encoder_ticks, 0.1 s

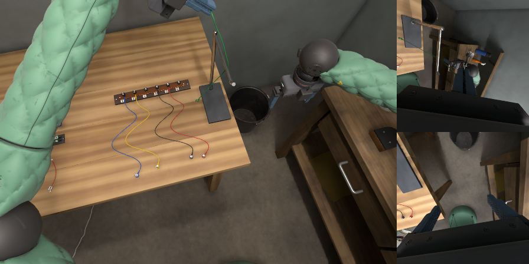R joints 102 42 -87 99 -80 99 -123, 795 -187 156, 0 0 -100, 0 -100 0, 110. L joints 116 32 -87 69 140 -76 45, 897 74 464, 4 -76 -64, 3 -64 77, 3. Torso joints 452. Camera 454 173 833, 39 -7 -92, -17 -98 0
3203,2531,1056,3171,1134,3173,650,110,3362,2416,1053,2831,3641,1183,2564,3,452

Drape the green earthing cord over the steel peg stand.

3204,2531,1057,3171,1134,3174,650,110,3351,2462,1053,2847,3642,1165,2537,0,451
